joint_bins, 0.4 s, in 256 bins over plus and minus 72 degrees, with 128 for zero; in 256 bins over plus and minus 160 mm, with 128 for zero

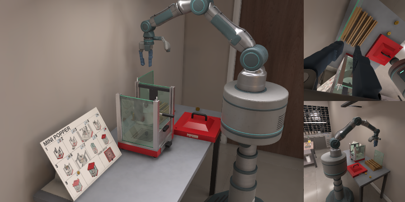R joints -8 45 73 0 62 -108, 688 97 378, -2 0 -100, -90 -44 1, 30. Torso joints 310. Base. Camera -588 1619 959, 59 -71 -39, -77 -64 0

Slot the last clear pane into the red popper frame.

133 142 113 128 130 146 85 128 128 128 128
